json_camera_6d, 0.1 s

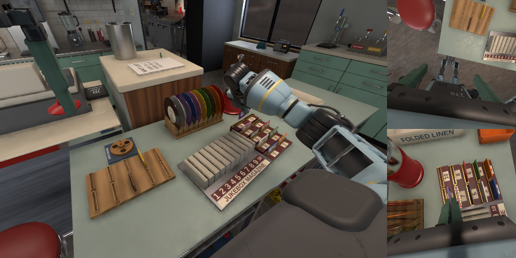R 231 -83 741, 38 49 78, 64 47 -60, 3. L -192 -11 157, 0 78 62, 85 -33 42, 110. Base. Head -32 38. Camera 554, 0 -79 -62
{"right": {"position": [0.231, -0.083, 0.741], "rotation": [0.665, -0.733, 0.141, 0.645, 0.469, -0.604], "gripper": 0.003}, "left": {"position": [-0.192, -0.011, 0.157], "rotation": [-0.531, -0.527, 0.664, 0.848, -0.329, 0.416], "gripper": 0.110}, "base": [0.000, 0.000, 0.000], "head": [-0.560, 0.667]}

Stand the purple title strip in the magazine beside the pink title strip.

{"right": {"position": [0.231, -0.083, 0.741], "rotation": [0.665, -0.733, 0.141, 0.645, 0.469, -0.604], "gripper": 0.000}, "left": {"position": [-0.193, -0.011, 0.157], "rotation": [-0.531, -0.527, 0.664, 0.847, -0.329, 0.417], "gripper": 0.110}, "base": [-0.001, -0.030, -0.002], "head": [-0.559, 0.667]}
